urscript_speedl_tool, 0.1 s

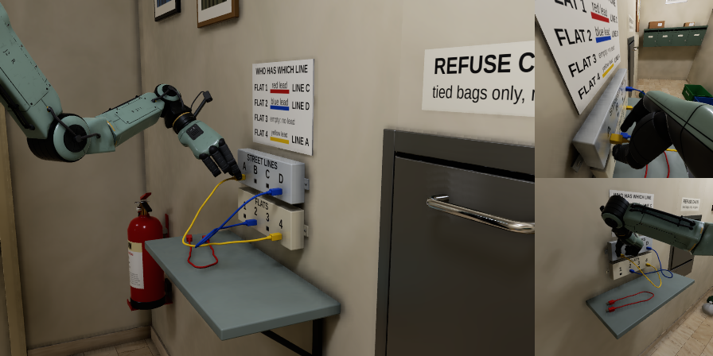R -86 222 1315, 55 81 23, 34 4 -94, 15, tips 19 32 149, 20 81 150, 8 52 85, -13 49 78. Camera 434, 0 18 98, 100 0 0

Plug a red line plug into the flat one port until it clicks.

speedl(in_tool([-0.053, -0.099, -0.125, 0.35, -0.01, -0.61]), a=5)
rq_move(224)
set_thumb([0.000, 0.000, 0.000])
set_index([0.000, 0.000, 0.000])
set_middle([0.000, 0.003, 0.011])
set_ring([0.000, 0.000, 0.000])
